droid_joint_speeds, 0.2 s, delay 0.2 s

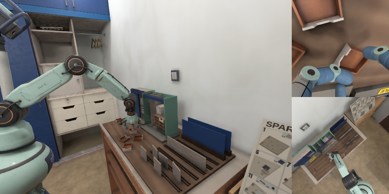R joints 10 50 84 31 43 -103, 599 -18 53, 12 32 -94, 32 88 34, 52, tips 0 11 128, 39 23 147, -39 23 147. Torso joints 319. Base. Camera 258 -852 476, 48 85 -21, 86 -51 -8

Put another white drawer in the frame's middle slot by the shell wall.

[0.01, 0.10, -0.01, 0.05, -0.08, -0.08, 0.64, 0.000, -0.004, 0.005, 0.000, 0.000, 0.000, 0.000, 0.000, 0.000, 0.000, 0.000, 0.000, 0.00]
